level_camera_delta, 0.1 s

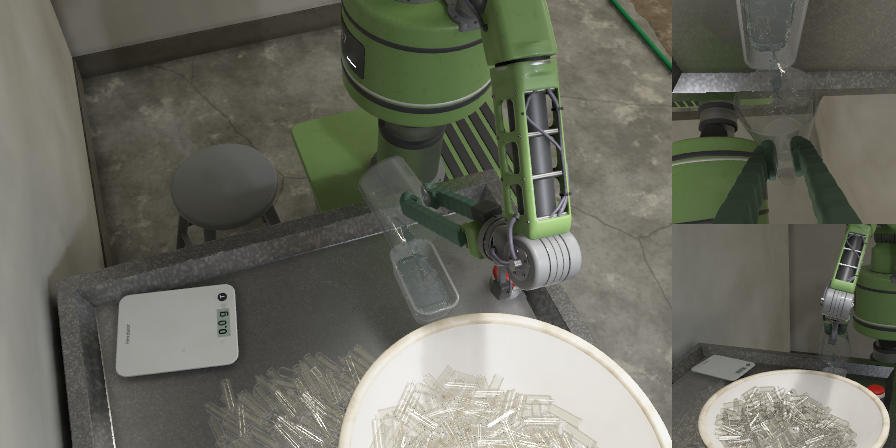R 140 994 786, -41 54 74, -88 0 -48, 18. Camera 1226, -1 80 60, 100 1 0

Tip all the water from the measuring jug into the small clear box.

R501498499501500501482
